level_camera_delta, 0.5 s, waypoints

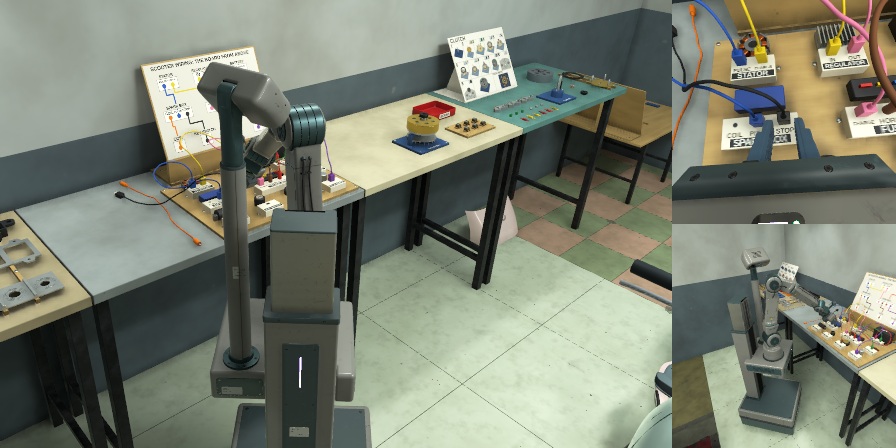R -274 889 1727, -42 77 48, 75 0 66, 26. Base. Camera 1808, 2 50 86, 100 -4 0

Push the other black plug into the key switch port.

R497384487471538525504 B500500500
